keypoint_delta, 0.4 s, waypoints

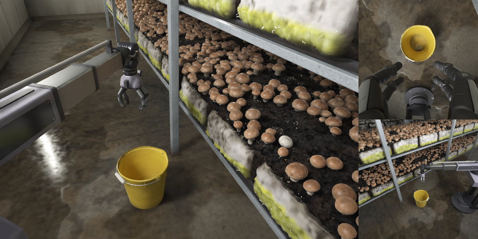R -207 552 995, 0 100 0, 95 0 -31, 66, tips 19 -41 146, 18 41 147, -18 41 147, -18 -42 147. Camera 1193, 0 54 84, 100 0 0

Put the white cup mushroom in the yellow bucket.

R542500462511499537510499509t500501500i500499500m500499500r500501500
